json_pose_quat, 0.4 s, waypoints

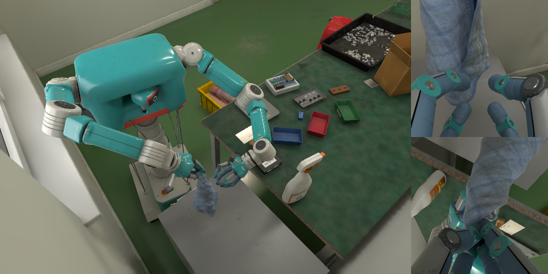R 551 88 966, 8 60 -80, -98 18 4, 0, tips 0 -2 123, 6 0 128, 0 4 127, -7 0 128. L 545 164 834, -5 -88 -47, -72 -30 63, 28, tips 0 21 123, 21 0 123, 0 -21 123, -21 0 123. Camera 1002 -49 1756, -58 22 -79, 41 91 -5
{"right": {"position": [0.551, 0.088, 0.966], "rotation": [0.233, -0.603, 0.732, 0.216], "gripper": 0.000, "thumb": [0.000, -0.002, 0.123], "index": [0.006, 0.000, 0.128], "middle": [0.000, 0.004, 0.127], "ring": [-0.007, 0.000, 0.128]}, "left": {"position": [0.545, 0.164, 0.834], "rotation": [0.481, 0.784, -0.347, 0.182], "gripper": 0.028, "thumb": [0.000, 0.021, 0.123], "index": [0.021, 0.000, 0.123], "middle": [0.000, -0.021, 0.123], "ring": [-0.021, 0.000, 0.123]}}

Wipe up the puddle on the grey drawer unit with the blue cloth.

{"right": {"position": [0.551, 0.089, 0.966], "thumb": [0.000, 0.027, 0.099], "index": [-0.041, 0.000, 0.083], "middle": [0.000, -0.043, 0.083], "ring": [0.040, 0.000, 0.082]}, "left": {"position": [0.545, 0.161, 0.831], "rotation": [0.494, 0.794, -0.319, 0.153], "gripper": 0.042, "thumb": [0.000, 0.028, 0.123], "index": [0.028, 0.000, 0.123], "middle": [0.000, -0.028, 0.123], "ring": [-0.028, 0.000, 0.123]}}
